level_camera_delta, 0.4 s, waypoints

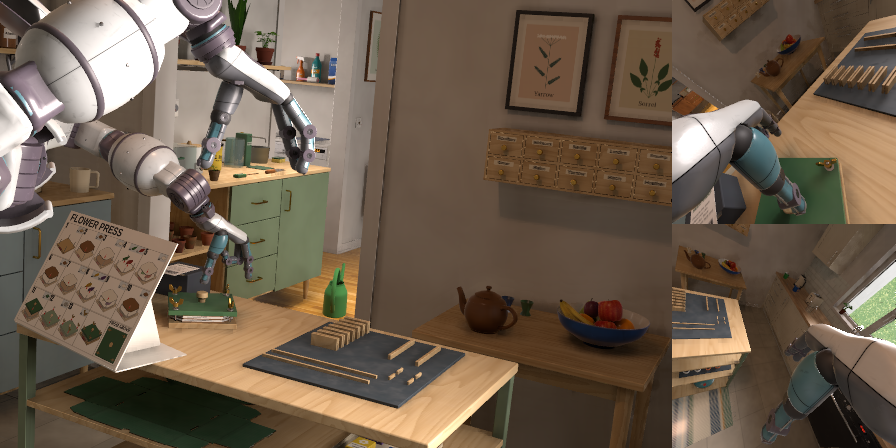R -112 155 1305, 1 100 -1, 94 -1 33, 119, tips 21 -14 152, 30 130 154, 6 130 155. L -233 565 2191, 0 100 1, -77 0 -63, 77, tips 21 9 153, 22 -122 155, 8 -55 93. Base. Camera 687, 2 18 98, 100 -8 0

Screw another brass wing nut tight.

R500500500t500500500i500500500m500500500 L505496476500501500477t500482500i500515500m500500500 B500500500
